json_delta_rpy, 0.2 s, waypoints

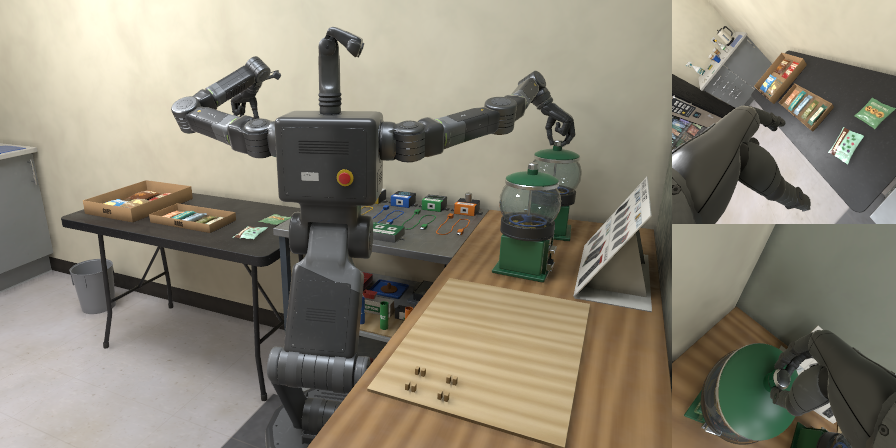R 476 -701 339, -1 0 -100, -21 -98 0, 22, tips 14 27 124, 23 64 125, 6 63 125, -10 43 56, -22 42 51. L 428 428 404, 0 0 -100, -54 -84 0, 96, tips 15 12 123, 24 -104 125, 6 -106 125, -10 -40 66, -21 -39 60. Base. Camera -1524 -365 718, 92 22 -33, 22 -98 -2

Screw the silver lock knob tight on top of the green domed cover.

{"right": {"position": {"x": 0.7, "y": -0.2, "z": 0.3}, "rotation": {"roll": 0.0, "pitch": -0.2, "yaw": 19.1}, "grip": 0.29, "thumb": {"thumb_x": 0.1, "thumb_y": -3.6, "thumb_z": 0.0}, "index": {"index_x": 0.2, "index_y": 3.1, "index_z": 0.2}, "middle": {"middle_x": 0.7, "middle_y": 3.6, "middle_z": 0.3}, "ring": {"ring_x": 0.0, "ring_y": -1.0, "ring_z": 0.0}, "little": {"little_x": 1.1, "little_y": -1.7, "little_z": 1.8}}, "left": {"position": {"x": 0.5, "y": 0.4, "z": -0.3}, "rotation": {"roll": -0.1, "pitch": 0.1, "yaw": 0.6}, "thumb": {"thumb_x": 0.1, "thumb_y": 0.1, "thumb_z": 0.0}, "index": {"index_x": 0.1, "index_y": -0.8, "index_z": -1.3}, "middle": {"middle_x": 0.0, "middle_y": -0.2, "middle_z": 0.0}, "ring": {"ring_x": 0.0, "ring_y": -0.1, "ring_z": -0.4}, "little": {"little_x": 0.2, "little_y": 0.1, "little_z": 0.0}}}
